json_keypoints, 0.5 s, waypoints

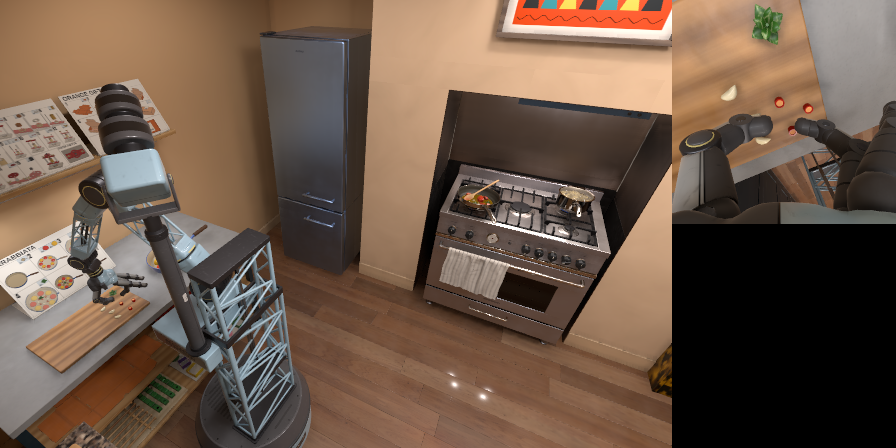R 582 159 71, -6 -15 -99, -37 -92 16, 26, tips 0 -26 157, 30 125 157, 0 24 160, -30 125 157. Base. Camera -881 619 1288, 41 -71 -57, -87 -50 0
{"arm": {"points": [589.2, 176.3, 189.6, 591.0, 179.8, 67.4, 574.0, 137.2, 74.8], "thumb": [0.0, -26.1, 157.4], "index": [30.3, 124.7, 156.8], "middle": [0.0, 23.6, 160.3], "ring": [-30.3, 124.7, 157.0]}, "base": [0.0, 0.0, 0.000]}

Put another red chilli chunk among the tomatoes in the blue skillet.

{"arm": {"points": [595.1, 172.6, 149.2, 596.9, 176.3, 27.0, 579.7, 133.4, 34.4], "thumb": [0.0, -25.9, 157.5], "index": [30.3, 124.8, 156.7], "middle": [0.0, 23.7, 160.2], "ring": [-30.3, 124.7, 157.2]}}
